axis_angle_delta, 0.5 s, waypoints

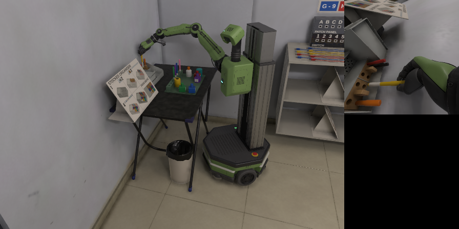R 635 -524 907, 50 -39 -77, 75 64 17, 7, tips 15 36 125, 23 58 126, 6 58 125, -10 44 55. Base. Camera 780 1608 1628, -14 -84 -53, -98 20 -6

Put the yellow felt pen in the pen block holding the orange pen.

position: 0.0 0.0 -1.4; rotation: -0.15 -0.26 -0.95 0.1; gripper: 0.0; thumb: 0.4 1.6 -0.6; index: -0.2 -1.2 -0.4; middle: 0.0 -0.4 -0.2
base: 0.0 0.0 0.0
